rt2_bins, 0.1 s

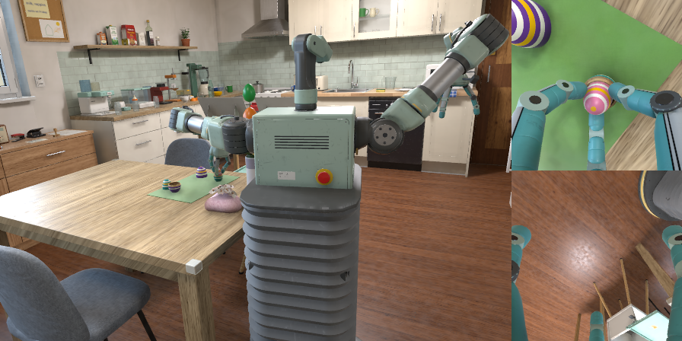R 425 -460 346, 0 0 -100, 0 100 0, 142, tips 0 -82 147, 71 41 147, -71 41 147. L 543 513 52, 12 21 -97, 68 -73 -8, 27, tips 0 23 146, 19 -9 146, -17 -10 146. Base. Camera -1021 -160 552, 92 28 -29, 28 -96 -5

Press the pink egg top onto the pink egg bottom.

0 128 128 128 128 128 128 0 128 128 128 128 128 128 128 128 128 128 128 128 128 128 128 234 128 132 129 133 125 130 125 126 130 128 128 128
